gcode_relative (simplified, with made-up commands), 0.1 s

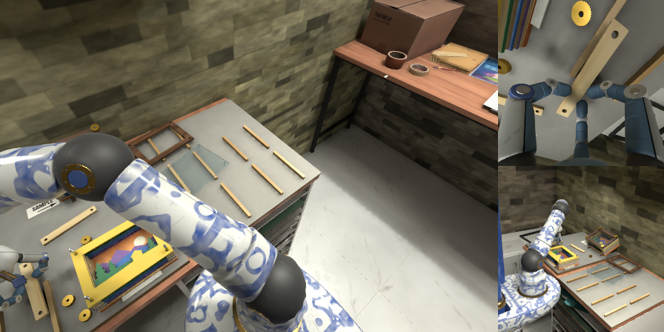R 445 409 54, 0 0 -100, -5 100 0, 22, tips 0 -24 133, 16 9 132, -13 9 132. Base. Camera 0 103 663, 50 -40 -77, -63 -78 0

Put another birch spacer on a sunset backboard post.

G91 G1 X-3.1 Y-14.2 Z15.3 A-0.1 B0.7 C0.0 S7.9
